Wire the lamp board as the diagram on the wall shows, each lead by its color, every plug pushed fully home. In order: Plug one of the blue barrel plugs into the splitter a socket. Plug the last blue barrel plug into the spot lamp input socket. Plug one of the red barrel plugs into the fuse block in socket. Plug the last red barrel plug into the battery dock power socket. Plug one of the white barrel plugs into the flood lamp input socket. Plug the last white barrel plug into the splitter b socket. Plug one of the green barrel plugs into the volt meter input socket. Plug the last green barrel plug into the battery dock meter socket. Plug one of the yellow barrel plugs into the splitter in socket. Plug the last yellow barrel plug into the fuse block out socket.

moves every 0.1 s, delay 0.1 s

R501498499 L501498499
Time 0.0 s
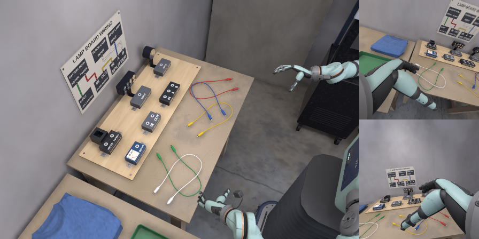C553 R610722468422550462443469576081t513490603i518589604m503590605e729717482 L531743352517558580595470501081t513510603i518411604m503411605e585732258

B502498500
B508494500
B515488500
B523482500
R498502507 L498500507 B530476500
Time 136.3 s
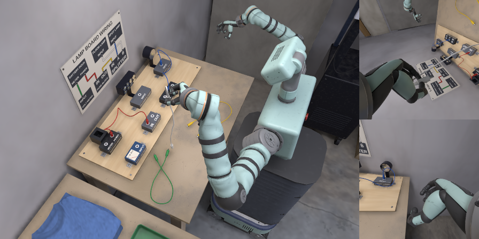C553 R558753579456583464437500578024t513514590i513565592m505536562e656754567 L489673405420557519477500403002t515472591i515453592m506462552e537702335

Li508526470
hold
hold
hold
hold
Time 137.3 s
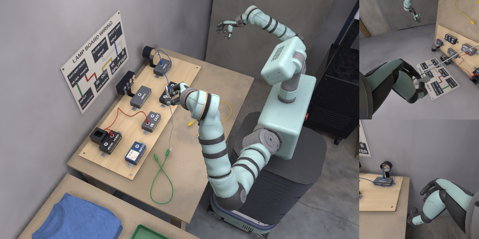C553 R558753579456583464437500578024t513514590i513565592m505536562e656754567 L489673405420557519477500403002t515472591i515453592m506462552e537702335

hold
hold
hold
hold
hold
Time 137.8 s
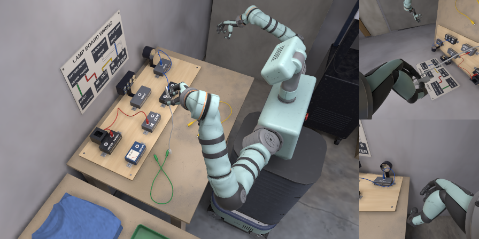C553 R558753579456583464437500578024t513514590i513565592m505536562e656754567 L489673405420557519477500403002t515472591i515453592m506462552e537702335

hold
hold
hold
hold
hold
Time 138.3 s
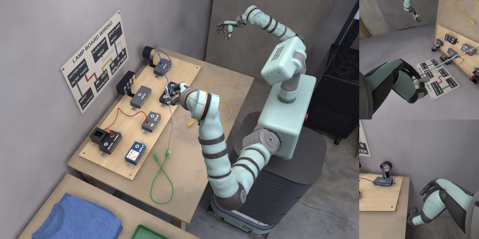C553 R558753579456583464437500578024t513514590i513565592m505536562e656754567 L489673405420557519477500403002t515472591i515453592m506462552e537702335

hold
hold
hold
hold
hold
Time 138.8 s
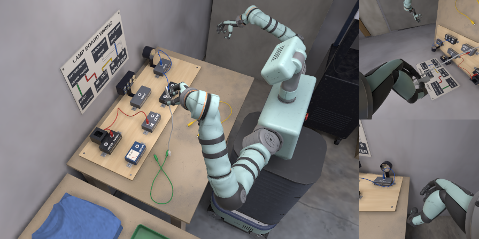C553 R558753579456583464437500578024t513514590i513565592m505536562e656754567 L489673405420557519477500403002t515472591i515453592m506462552e537702335

hold
hold
hold
hold
hold
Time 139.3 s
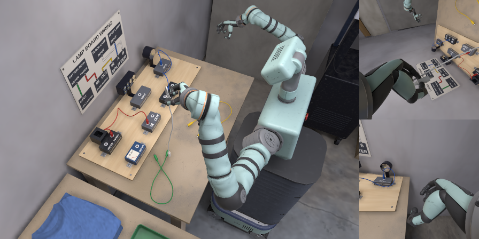C553 R558753579456583464437500578024t513514590i513565592m505536562e656754567 L489673405420557519477500403002t515472591i515453592m506462552e537702335

hold
hold
hold
hold
hold
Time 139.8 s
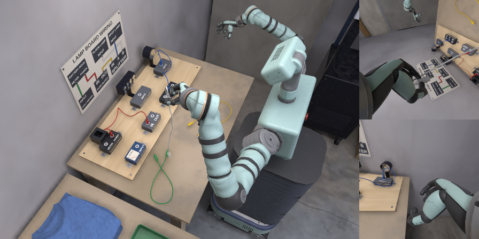C553 R558753579456583464437500578024t513514590i513565592m505536562e656754567 L489673405420557519477500403002t515472591i515453592m506462552e537702335

hold
hold
hold
hold
L505497505
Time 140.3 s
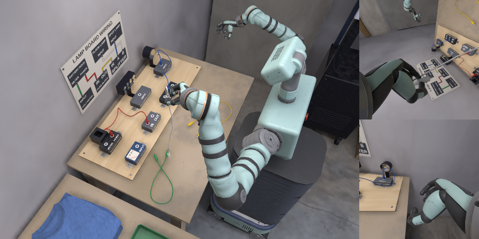C553 R558753579456583464437500578024t513514590i513565592m505536562e656754567 L489673405420557519477500403002t515472591i515453592m506462552e537702335

L509496511500501500500
L513496517500503500500
L516497522500505500500
L521502529500508500500
L524508535500511501500t504475482i507525473
